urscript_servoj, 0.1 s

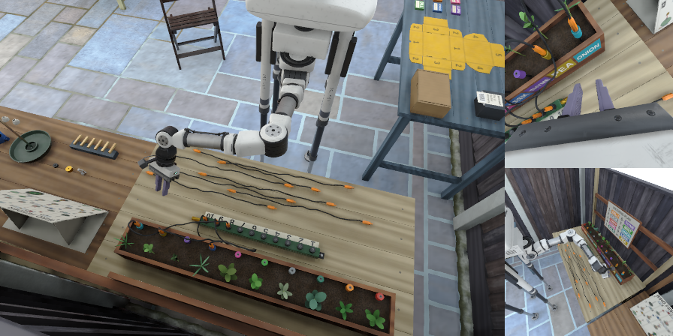R joints -6 97 95 92 -64 -77 -70, 790 -375 168, 55 -11 -83, -32 -94 -9, 26. Torso joints 655. Base. Camera 1146 114 1151, -48 -16 -86, -29 96 -2
servoj([-0.1077, 1.7009, 1.6545, 1.5984, -1.1116, -1.3385, -1.2172])
rq_move(195)
set_torso([0.655])
set_base([0.000, 0.000, 0.0000])

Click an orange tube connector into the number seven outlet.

servoj([-0.1680, 1.7304, 1.6399, 1.7112, -1.2238, -1.4110, -1.1322])
rq_move(188)
